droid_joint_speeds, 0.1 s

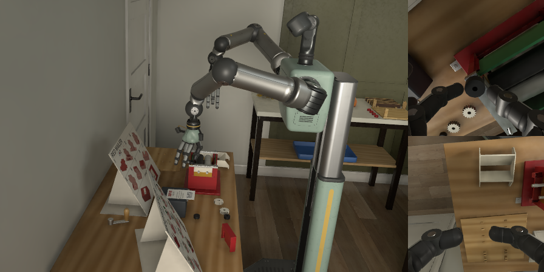R joints 138 55 -128 123 -78 23 62, 439 -302 308, 0 0 -100, 0 100 0, 27, tips 0 -23 129, 23 102 129, 0 21 130, -23 102 129. L joints 110 16 -125 100 -58 14 -135, 516 80 156, -1 -1 -100, -61 -79 1, 27, tips 0 22 144, 23 -79 144, 0 -22 146, -23 -79 144. Torso joints 811. Base. Camera 448 1793 909, 1 -94 -35, -100 -3 6

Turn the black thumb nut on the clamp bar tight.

[0.00, -0.01, 0.00, -0.01, 0.00, 0.00, 0.00, 0.79, 0.000, 0.000, 0.000, 0.000, 0.000, 0.000, 0.000, 0.000, 0.000, 0.000, 0.000, 0.000, 0.13, 0.05, 0.06, 0.06, -0.08, 0.11, 0.00, 0.72, 0.000, 0.000, 0.000, 0.000, -0.015, -0.007, 0.000, 0.010, 0.005, 0.000, -0.054, -0.027, -0.001, 0.000, 0.000, 0.00]
